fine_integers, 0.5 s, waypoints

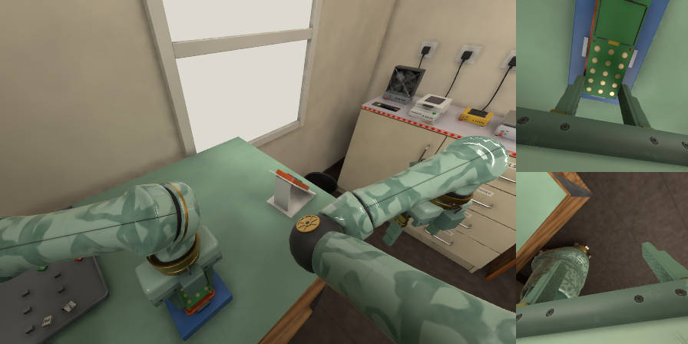R 402 -424 47, 0 0 -100, 2 -100 0, 110. L 383 61 57, 0 0 -100, 48 -88 0, 50. Base. Camera 203 -18 462, 75 -17 -63, -21 -98 0
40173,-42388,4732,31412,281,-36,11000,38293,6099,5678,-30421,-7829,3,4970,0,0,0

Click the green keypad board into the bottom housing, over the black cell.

40159,-42369,4745,31411,282,-27,11000,38283,6129,4736,-30479,-7731,-83,3983,-11,13,-1
